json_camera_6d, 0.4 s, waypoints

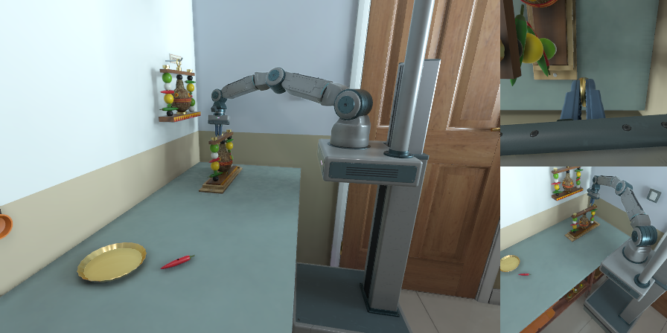R -174 -158 1437, -4 100 8, -99 -4 11, 6. Base. Camera 434, 1 -96 -28
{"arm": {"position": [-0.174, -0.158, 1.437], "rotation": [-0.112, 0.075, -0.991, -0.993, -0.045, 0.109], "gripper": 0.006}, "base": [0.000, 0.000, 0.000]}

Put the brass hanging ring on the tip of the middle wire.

{"arm": {"position": [-0.153, -0.228, 1.371], "rotation": [0.081, 0.078, -0.994, -0.997, 0.019, -0.080], "gripper": 0.000}, "base": [0.000, 0.000, 0.000]}
